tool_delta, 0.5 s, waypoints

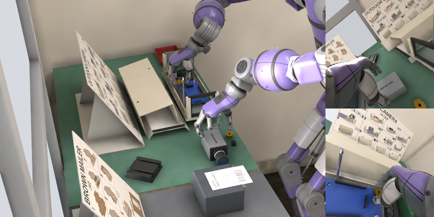R 7 924 1660, 0 100 1, -99 0 11, 24, tips 16 27 125, 24 65 126, 6 66 125, -10 43 56. L 105 917 1323, 0 100 0, 97 0 23, 70, tips 15 -4 125, 24 -89 126, 7 -90 125, -10 -41 66. Base. Camera 959, -3 53 85, 100 6 0

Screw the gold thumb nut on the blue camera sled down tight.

R499499500500500386506t499498499i500504500m500503500r500498510 L500500500t500500500i500500500r500500500 B500500500
